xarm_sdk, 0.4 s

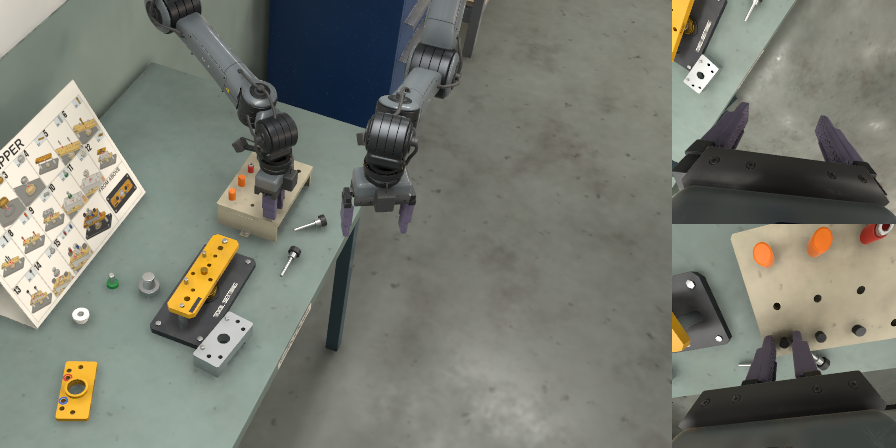R 216 -118 72, 0 0 -100, -87 49 0, 25. L 490 29 293, 0 0 -100, 0 100 0, 94. Base. Camera 1592 -303 1461, -68 16 -72, 14 99 8
right.set_servo_cartesian([216.4, -117.9, 72.0, 179.9, 0.2, -119.6])
right.set_gripper_position(230)
left.set_servo_cartesian([490.0, 28.6, 293.1, 180.0, 0.0, -180.0])
left.set_gripper_position(850)
base.move(0.0, 0.0, 0.0)

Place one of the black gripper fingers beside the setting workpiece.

right.set_servo_cartesian([216.2, -117.9, 71.9, 180.0, 0.2, -119.6])
right.set_gripper_position(4)
